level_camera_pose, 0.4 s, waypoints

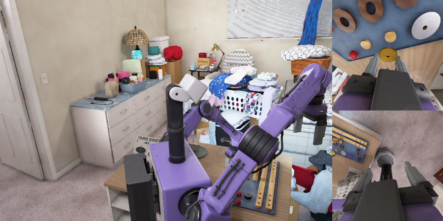R 476 431 842, 0 100 0, 20 0 -98, 94. L 358 919 1463, -13 97 20, -82 1 -57, 48. Base. Camera 1770, -2 34 94, 100 6 0
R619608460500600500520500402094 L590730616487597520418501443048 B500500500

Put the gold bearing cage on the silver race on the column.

L563717646486597521418500443038
